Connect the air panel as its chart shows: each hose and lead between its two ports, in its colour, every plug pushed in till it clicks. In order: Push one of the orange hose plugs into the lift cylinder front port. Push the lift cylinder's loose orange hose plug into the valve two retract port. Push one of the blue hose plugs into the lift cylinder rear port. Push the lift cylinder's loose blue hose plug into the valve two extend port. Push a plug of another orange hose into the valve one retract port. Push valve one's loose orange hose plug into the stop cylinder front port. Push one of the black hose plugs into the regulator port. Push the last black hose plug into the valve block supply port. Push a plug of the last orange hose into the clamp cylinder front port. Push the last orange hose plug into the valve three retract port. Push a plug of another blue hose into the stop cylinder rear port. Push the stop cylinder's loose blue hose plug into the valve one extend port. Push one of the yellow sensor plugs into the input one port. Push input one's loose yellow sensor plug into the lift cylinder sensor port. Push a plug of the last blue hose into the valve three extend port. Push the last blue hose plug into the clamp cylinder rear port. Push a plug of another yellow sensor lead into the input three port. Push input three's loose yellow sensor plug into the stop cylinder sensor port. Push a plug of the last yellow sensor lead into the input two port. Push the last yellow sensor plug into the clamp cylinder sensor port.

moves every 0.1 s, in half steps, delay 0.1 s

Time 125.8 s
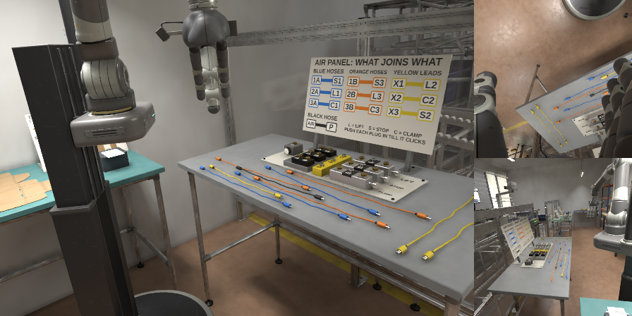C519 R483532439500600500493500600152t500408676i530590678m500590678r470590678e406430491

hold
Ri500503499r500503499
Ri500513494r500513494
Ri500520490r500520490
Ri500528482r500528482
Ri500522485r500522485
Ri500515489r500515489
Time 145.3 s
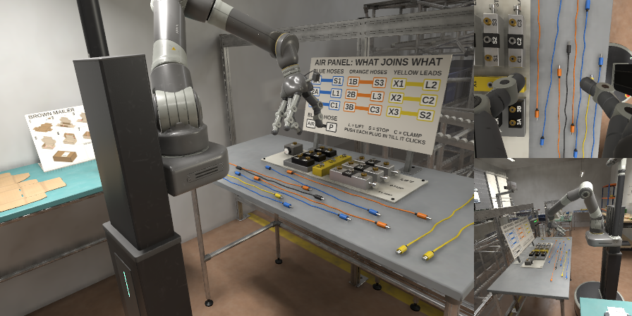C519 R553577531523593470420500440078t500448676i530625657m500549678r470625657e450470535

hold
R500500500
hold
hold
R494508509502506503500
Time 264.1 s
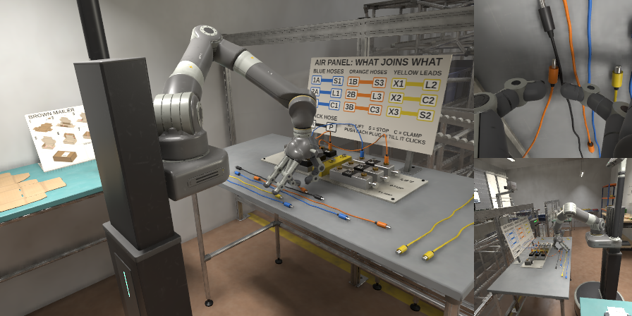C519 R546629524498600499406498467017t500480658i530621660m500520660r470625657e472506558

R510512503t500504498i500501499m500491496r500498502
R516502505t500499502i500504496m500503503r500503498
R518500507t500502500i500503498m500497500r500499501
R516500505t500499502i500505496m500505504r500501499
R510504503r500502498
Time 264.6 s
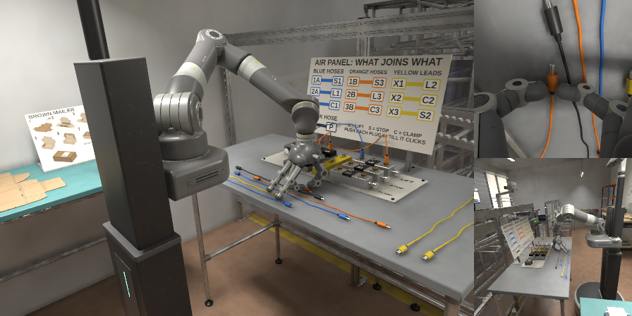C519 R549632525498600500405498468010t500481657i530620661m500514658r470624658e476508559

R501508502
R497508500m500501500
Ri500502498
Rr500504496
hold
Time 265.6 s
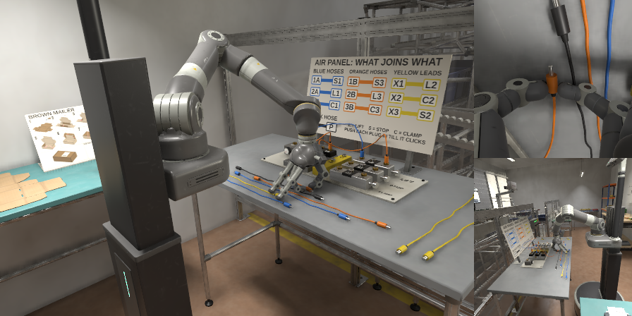C519 R550634525498600500405498468010t500482658i530623659m500515660r470623659e477509559

Rt500510494i500499501m500483490r500499501
Rt500516490i500495504m500473482r500495504
Rt500518488i500492506m500471480r500492507
Rt500518489i500491507r500491507
R503500500i500492506r500492506
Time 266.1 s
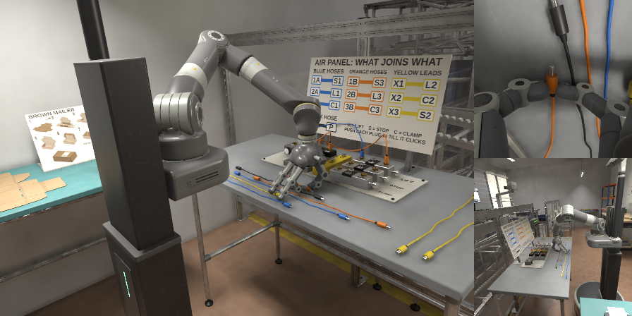C519 R550634525498600500405498468005t500484657i530618663m500513659r470621660e477509559

Rt500518489i500492506r500492506
Ri500492506m500472481
Rr500492506
hold
hold
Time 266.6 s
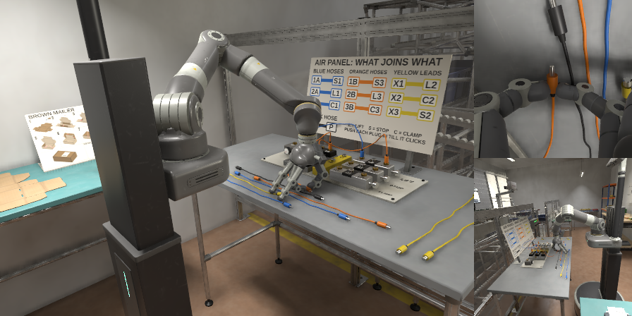C519 R550633525497600499405497468005t500484657i530614666m500513659r470619662e477509559

hold
hold
R503484500500498497500e488494501
R503460500502492499500e484480495
R505432496506478501500r500492505e485458484
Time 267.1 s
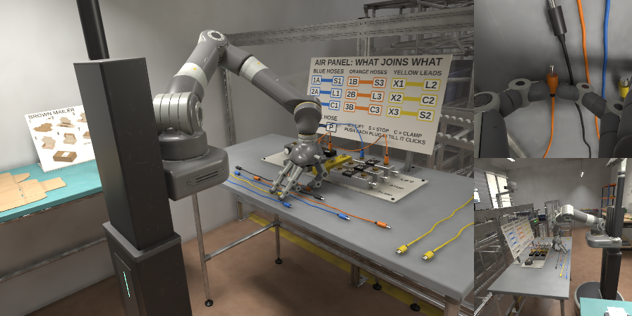C519 R550632525497600499405497468005t500484657i530610669m500513659r470615665e476509559

R510408493507464502500r500492505
R516398491508452504500r500492505
R520396490509444506500r500492505
R522396489508442507500e512446459
R523398488509440508500e517452460
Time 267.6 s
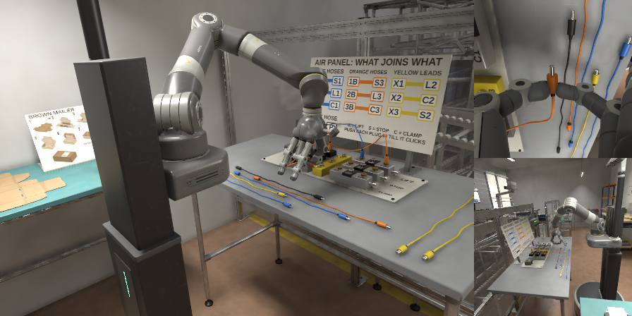C519 R553608523494600504423498436005t500485657i530608671m500513659r470604672e475494551

R532408486507440510500
R543422481506440511500
R564452469504440512500
R583480461504440512500
R588504457504440512500
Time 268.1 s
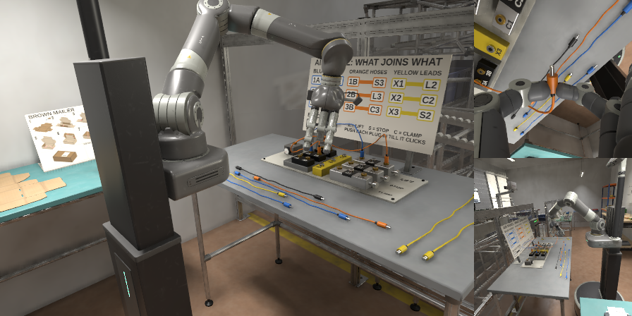C519 R563585518483599503471498404005t500485657i530608671m500513659r470600675e485485540

R579522461503440510500
R557552473500440510500e574562499
R536580485497442510500e555572517
R522598493497442510500e538574524
R516602495498444507500e528574527
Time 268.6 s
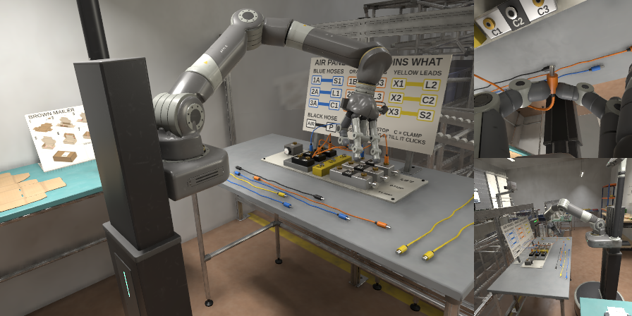C519 R582595509473596491528499404005t500485657i530608671m500513659r470600675e509499537

R513596498496456505500
R511586502497470502500
R512572506498484501500
R512556509
R509536508
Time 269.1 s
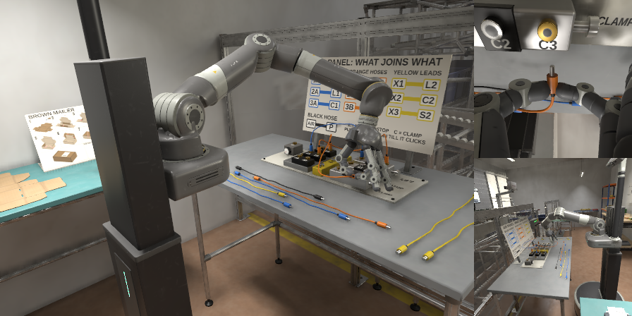C519 R586620508472594479561501420005t500485657i530608671m500513659r470600675e516516541

R506518508500500497500
R506502505502500496500
R506494505504500492500
R508486507509500488500
R509482508510500487500
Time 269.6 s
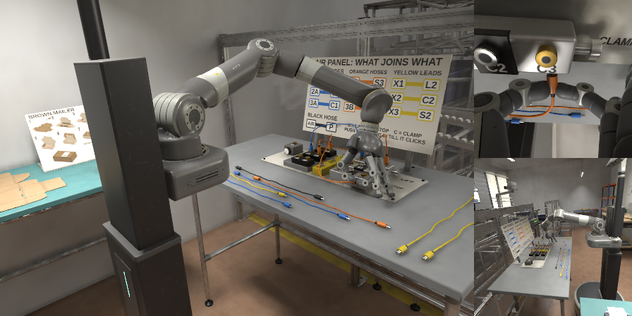C519 R588624510474595480561500421005t500484657i530608671m500513659r470600675e517519542

R513480510511500484500
R518478514514500482500
R520478517516500481500t500519487r500499500
R519482516514502482500
R515486514512502483500
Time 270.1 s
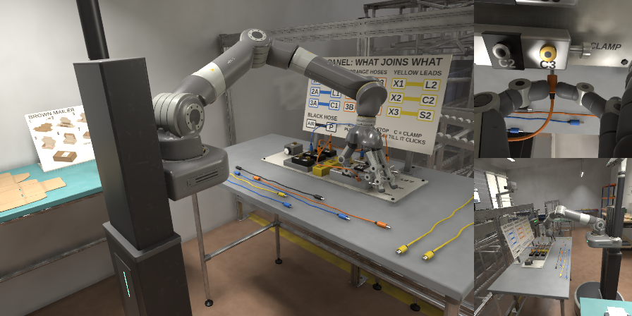C519 R591620512488599491561500421006t500484659i530608671m500513660r470600675e512511542

R514488512511500484500m500471479r500497501
R512490509509500488500
R508492507505500494500
R506480505502502496500r500498501e490492503
R504460505500506497500e488486501
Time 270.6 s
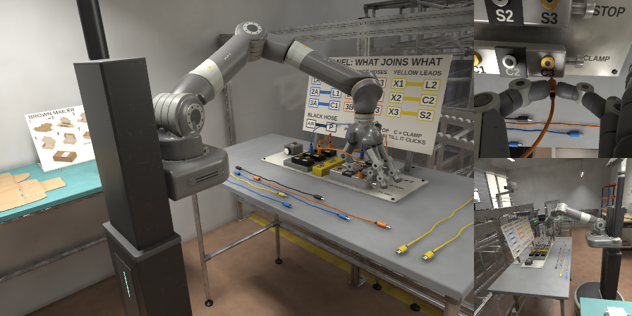C519 R594617515499600500561500421006t500484659i530608671m500513661r470596676e509506542

R504432505498516501500
R508410507498528507500
R512398509496538508500
R514396509494542509500
R518398511497544510500
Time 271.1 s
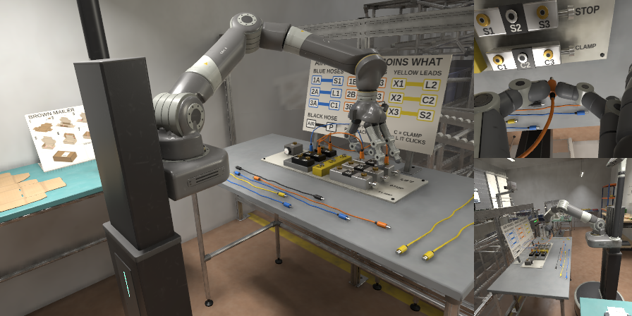C519 R596597516497600498544500410006t500484659i530608671m500513661r470595676e506498539

R524404515498546511500
R538428527500546513500
R553458541500544513500
R557500543501544512500
R553534538503546510500
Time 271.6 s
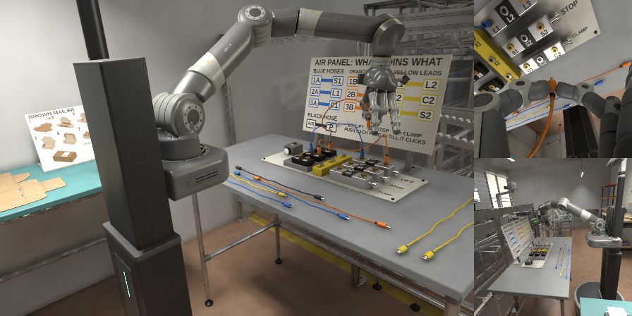C519 R604575523487599499502500400006t500484659i530608671m500513661r470595676e516496529

R536568525503544510500
R520594513503540508500
R510604507504530505500
R506600505502518503500
R505584504
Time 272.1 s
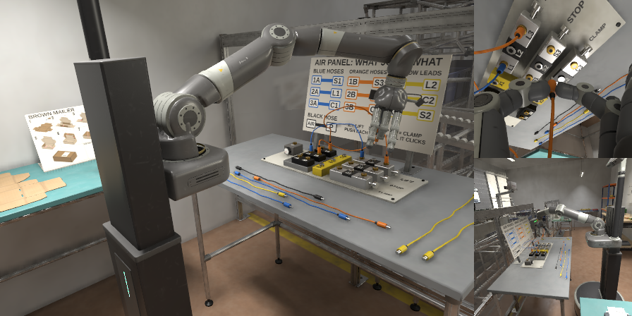C519 R613594529479598507465499406006t500484659i530608671m500513661r470595676e529511523

R502566503502502499500
R501542502
R500526500
hold
hold
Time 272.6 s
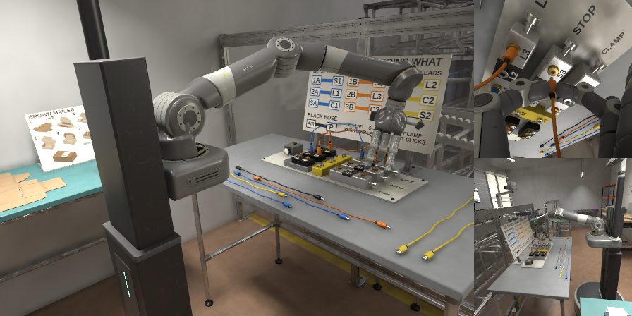C519 R614611530479597509462500408006t500484659i530608671m500513661r470595676e532520525

hold
R500500500
hold
hold
hold
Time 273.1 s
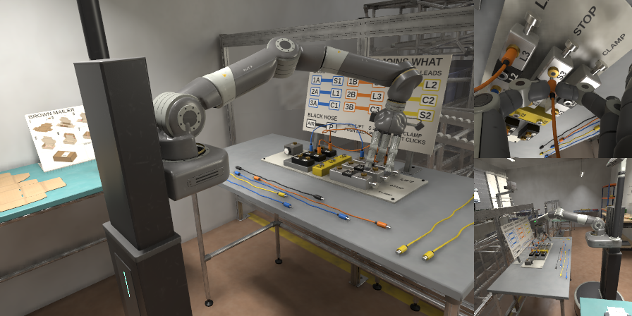C519 R614611530480597509462500408006t500484659i530608671m500513661r470595676e532520525

hold
hold
R497504500492500496500
R494506499487502490500e471504542
R494508502490502490500
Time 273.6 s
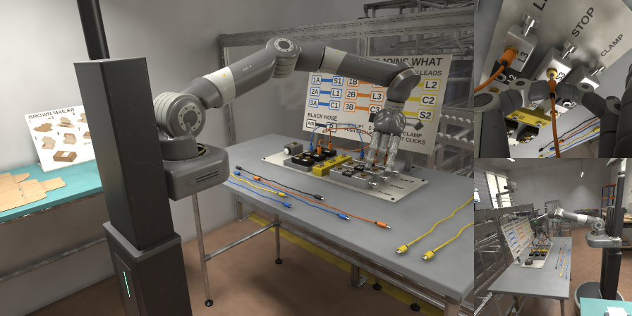C519 R614612530482598505462498408006t500484659i530608671m500513661r470595676e531520526

R498508501
R503512498
R502512499
R498506501
hold
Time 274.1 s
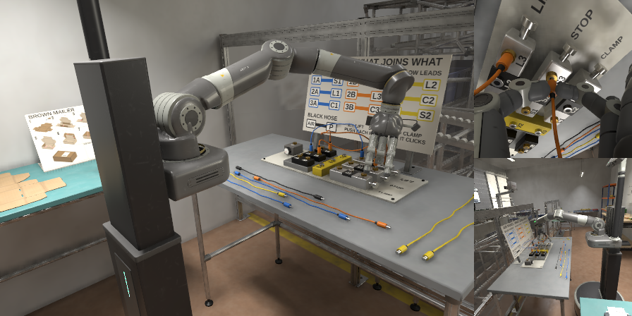C519 R613614530485599503461496408006t500484659i530608671m500513660r470595676e528521531

hold
R500504500
hold
R500508500
R500516500
R500522500
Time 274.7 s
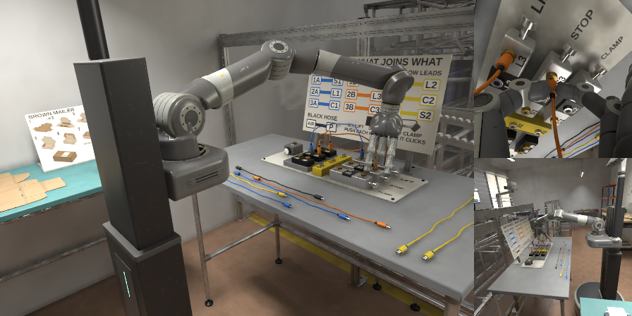C519 R613614530485599503461496408006t500484659i530608671m500513660r470595676e528521531

R500522500
R499526498
R499528498
R499526498
R499520498498500501500
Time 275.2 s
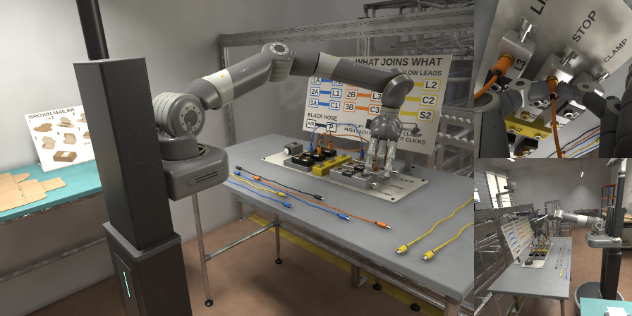C519 R613617530485599503461497408006t500484658i530608671m500514660r470595676e529523531

R499516498
R499506498
R499500498
hold
hold
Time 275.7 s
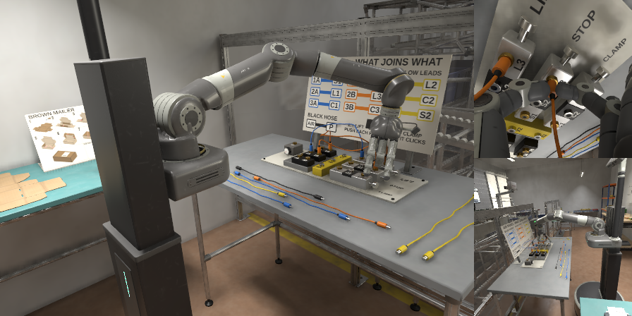C519 R613617530485599502461496408006t500484658i530608671m500513660r470595676e529523531

R499500498t500510494m500484491
Rt500500499m500499500
Rt500498500m500501500
Rt500497500m500503500
R500500500t500496500m500505500
Rt500494500i500505497m500507500r500509496
Ri500511492m500505500r500517491
Rt500498500r500521487
Ri500506495r500519487
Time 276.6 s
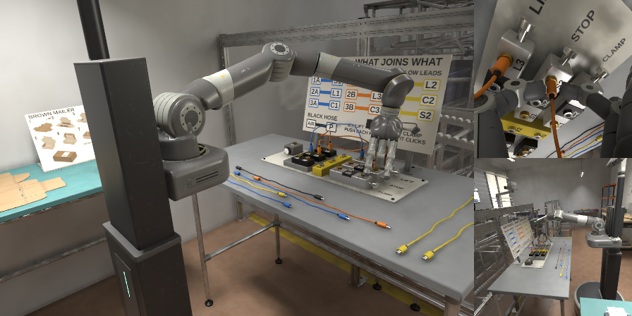C519 R613617530484599502461496408018t500478658i530611669m500519660r470603673e529523531

Ri500505495
Ri500507494r500508493
Ri500508493r500504496
Rr500504497
hold
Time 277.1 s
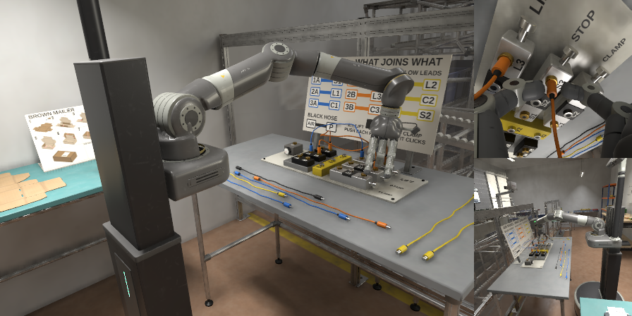C519 R613617530485599502461496408019t500477658i530623659m500520660r470620661e529523531

hold
R505488496t500496500m500504500r500502498
R510474493
R511454484
R508438474
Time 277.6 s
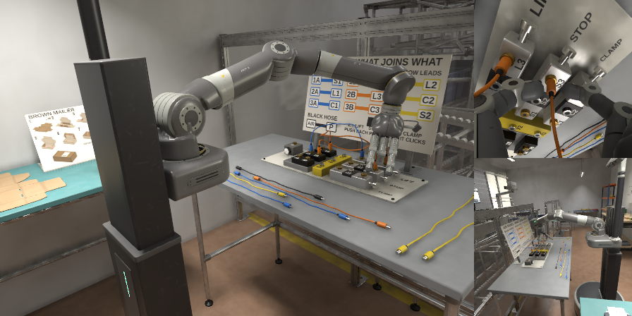C519 R614614529485599502461496408024t500475658i530624657m500523660r470625657e529522530

R500426460
R490424450
R483422450500502500500
R479420456
R476418468497506500500
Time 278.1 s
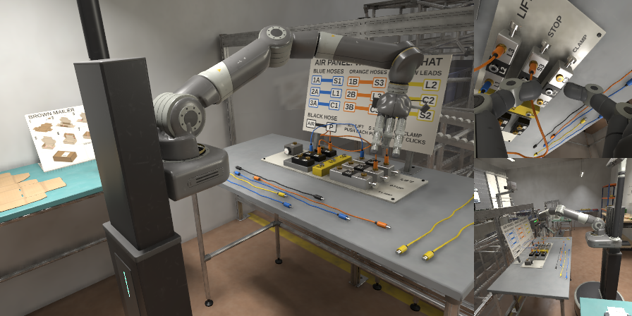C519 R613594518485599502460496408027t500474658i530624657m500524661r470625657e527509526

R468420481497508500500
R453436490498510497500
R436456491498510497500
R418476491496510498500e425456536
R407492489496510498500e415462541
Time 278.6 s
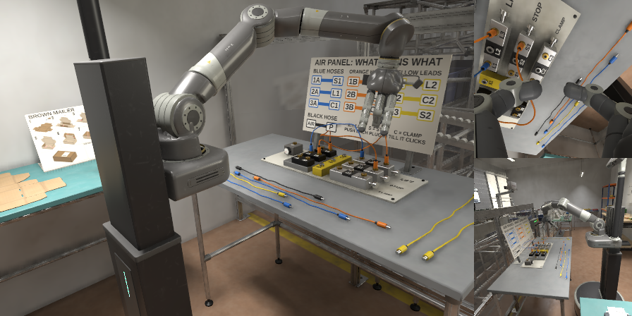C519 R602576513488599502453496412027t500474658i530624657m500524661r470625657e514494528

R400500490496510498500
R400502490496512498500
R407512489496512498500
R418528491496510498500
R437550492494510499500
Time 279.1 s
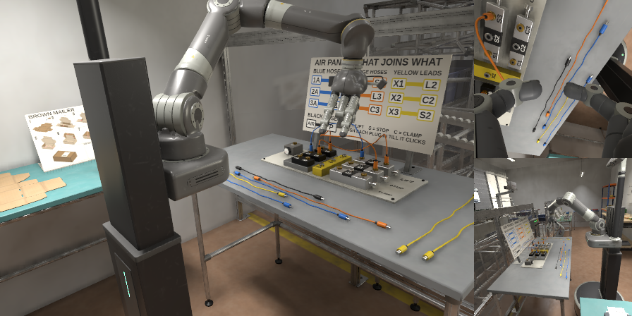C519 R576576510492600501444497417027t500474658i530624657m500524661r470625657e489483537

R452570496494510499500e473524535
R463584497496510498500e487536537
R468592497496510498500e496540535
R469594496496512498500e500540533
R469594496498512497500e501540532
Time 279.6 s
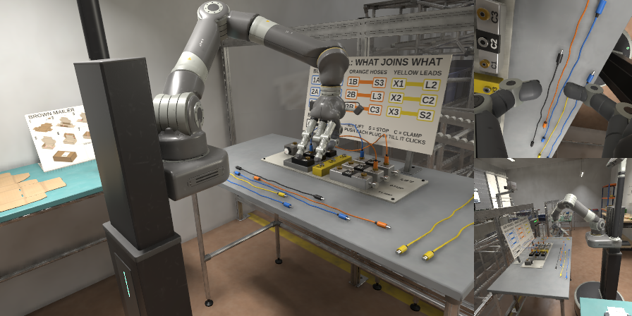C519 R562595508494600498436495424027t500474658i530625657m500524661r470625657e482489545

R470586497498510497500
R473576498498506497500
R482554499499504498500
R489532498
R496514498
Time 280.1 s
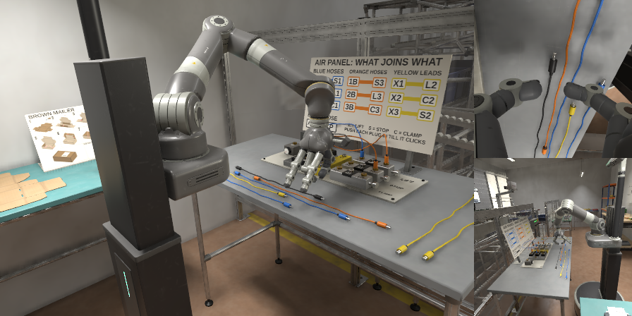C519 R555617507496600497430495429027t500474658i530625657m500524661r470625657e484499552

hold
R500500500
hold
R500502500t500507499m500495499
R500518500500498497500
R500534500502496496500m500495500
R502546499503496498500t500501499i500499501m500497498r500499501
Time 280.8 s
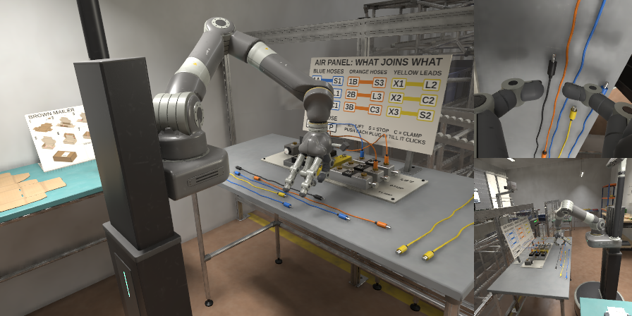C519 R555621507497600497430496429020t500478658i530625657m500521660r470625657e484500552

R502552499503496498500t500505497i500495504m500490495r500494505
R500540500t500499500i500500501m500498499r500500501e513526508
R500524500t500504498i500496503m500491497r500496503
R502510503t500498502i500503498m500503503r500503497
R504502505t500499502
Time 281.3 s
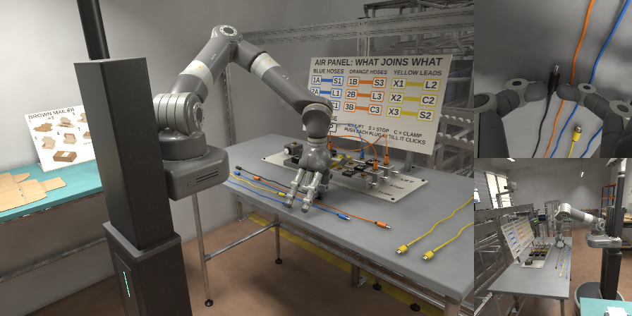C519 R555632507498600498432498427010t500481656i530622659m500514657r470622659e489506554

R502504503m500506504
R499510498m500503501
hold
hold
hold
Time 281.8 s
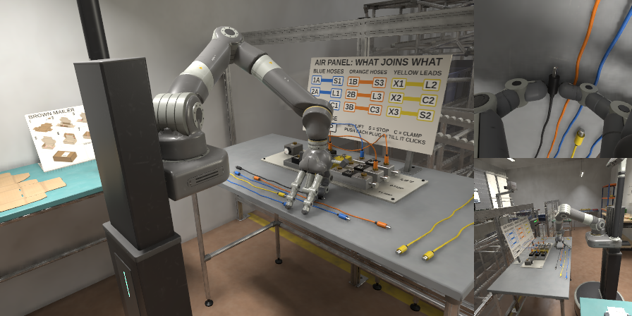C519 R555633508499600499432498427014t500480658i530625657m500517660r470624657e490507554

hold
hold
Rt500505500m500496501
Rt500506500
Rm500495500
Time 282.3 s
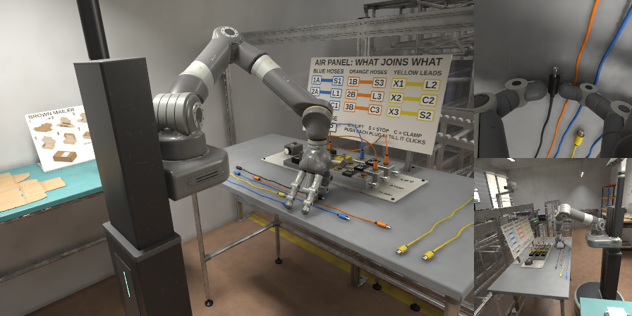C519 R555633508499600499432498427013t500481658i530625657m500517660r470624657e490507554

Rt500503498m500494497r500500501
Rt500509494i500496503m500483490r500497503
Rt500516489i500493506m500473481r500493506
Rt500518488i500492507m500471479r500493506
Ri500492506m500472480r500492506
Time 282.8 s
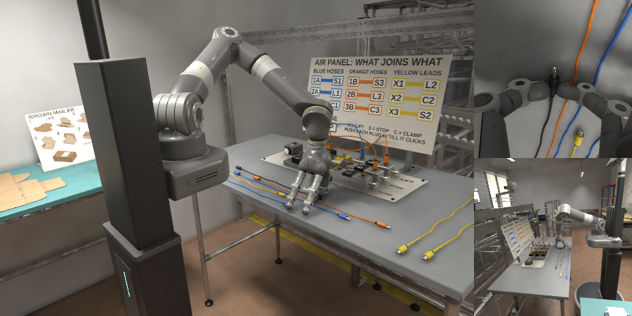C519 R555634508499600499432498427006t500484657i530621660m500514660r470622659e490507554

Ri500492506m500472481r500492506
Ri500492506r500492506
Ri500492505r500492506
hold
Ri500492505r500492505
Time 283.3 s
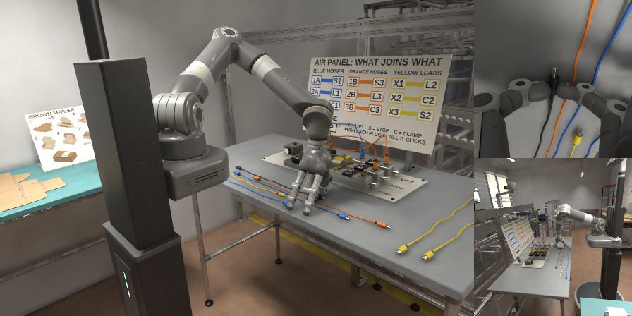C519 R555633507498600498432497427005t500485657i530614666m500513659r470616664e490507554

Ri500492505r500492505
R504500505
R502484503i500492505r500492505
R501464504i500492505r500492505
R499434506503502500500i500492505r500492505
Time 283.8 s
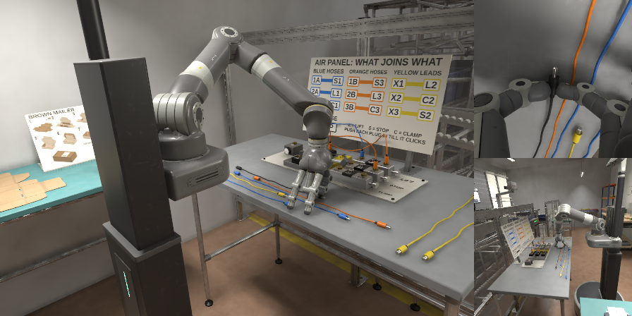C519 R555632507498600498432497427005t500485657i530607670m500513659r470609668e489506554

R498410511502502503500i500493504r500492505e465448483
R499400516502502503500r500491504e460444480
R498398521505502504500e461444474
R500396520505504504500r500495502
R500398520504504505500
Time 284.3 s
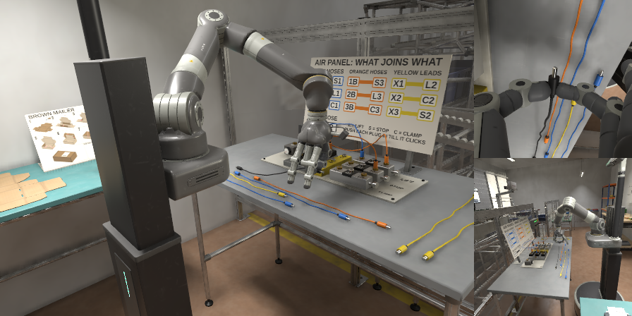C519 R555608511496600501431498428005t500485657i530599675m500513659r470597675e479492549

R499406528505502506500
R495422541505502506500
R493448565504502505500
R492474586504502505500
R490492600504502505500e482504509
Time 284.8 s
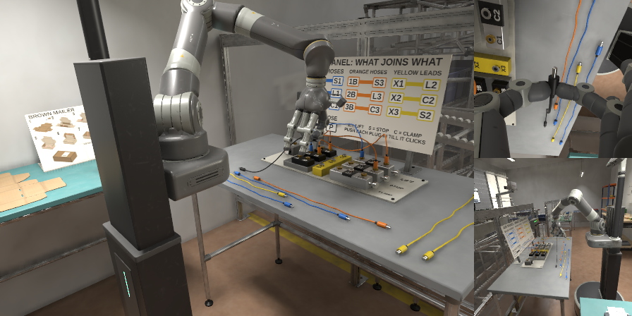C519 R554586522493600505429498430005t500485657i530598675m500513659r470595676e469481542

R489498603505502504500e484510512
R488500604506502505500
R488500604506502505500
R490500604505502504500
R489500606505504504500
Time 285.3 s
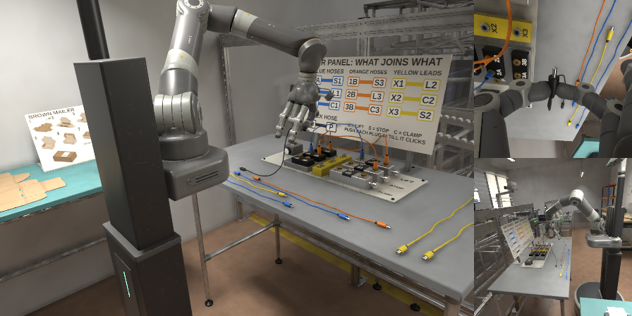C519 R551584550489599509427498432005t500485657i530598675m500513659r470595676e465483544

R488500604505504504500
R489500603507502502500
R490500604507502502500e505520516
R489500603508502504500e509524518
R488500604508502504500
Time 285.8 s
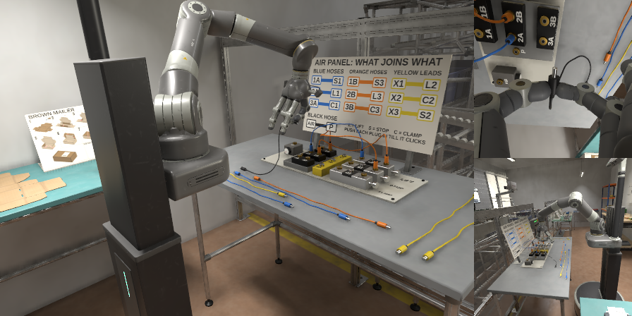C519 R548584579486598513425498434005t500485657i530598675m500513659r470595676e466487548

R489500603505504504500
R489500603505504504500
R490500604507502502500
R490500604507502502500
R491502602507502502500
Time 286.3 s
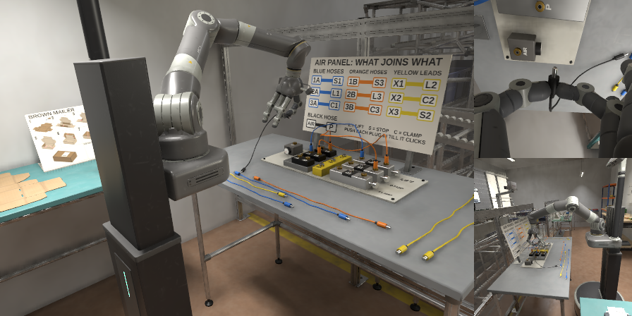C519 R544585609483597517424498436005t500485657i530598675m500513659r470595676e471495552

R491510594507504502500
R494524582507504502500
R494552559508502504500
R497580537508502504500
R501596522508504501500
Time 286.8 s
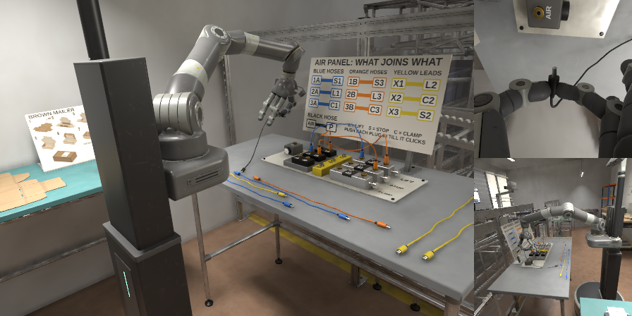C519 R542591632480596522422498437005t500485657i530598675m500513659r470595676e479507558

R501600514507504502500
R503594508506502501500e504552519
R507584502
R506570495
R509554488
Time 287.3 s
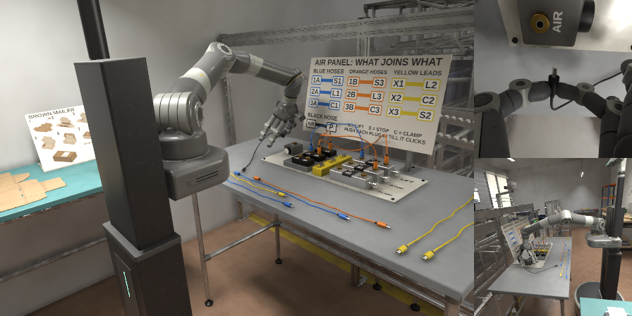C519 R542616637479594526421500439005t500485657i530598675m500513659r470595676e481521562

R509534488
R506516491
R504502492499502498500
R506494491495502496500
R507488490490500493500
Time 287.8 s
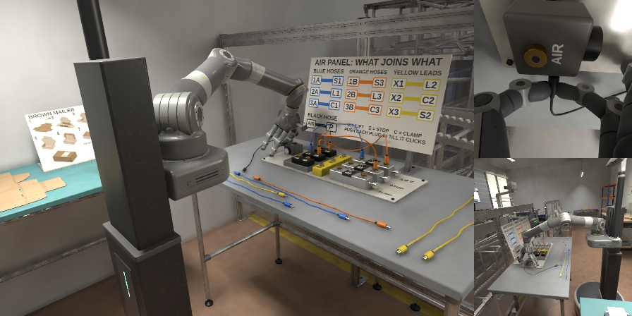C519 R544624635480594527421500439005t500485657i530598675m500513659r470595676e482524563

R510484487487500490500
R514478485486500488500
R517476480482500486500
R519480478482500486500
R517484480482500486500t500518488i500499500m500471478
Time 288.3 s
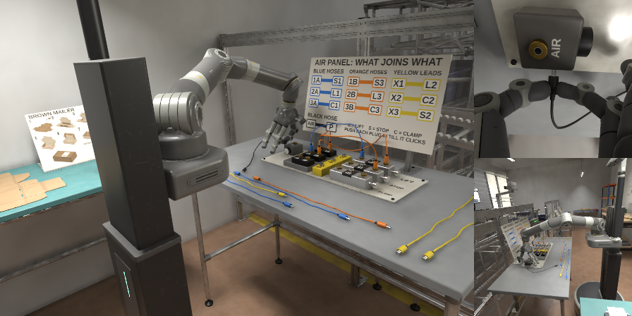C519 R545620633488598516421500439006t500485658i530598675m500514661r470595676e478524564

R517488482482500486500
R514490485483500488500
R510492487488500491500i500497501
R506492491494500495500
R504480495
